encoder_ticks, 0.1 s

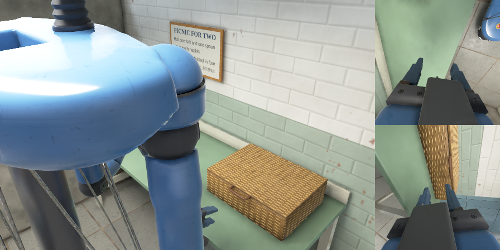R joints -59 -21 94 -75 -57 6, 385 -50 946, 93 -2 -36, 36 -1 93, 40. L joints 24 -7 124 8 -99 -112, 417 337 1045, 35 0 -94, -94 0 -35, 71. Torso joints 839. Base. Camera -233 -594 1772, 60 65 -47, 72 -69 -3
1378,1811,3123,1197,1401,2119,40,2326,1971,3461,2141,924,777,71,839,0,0,2048

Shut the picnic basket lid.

1386,1813,3120,1199,1408,2115,40,2323,1976,3454,2139,924,780,71,839,-2,0,2048
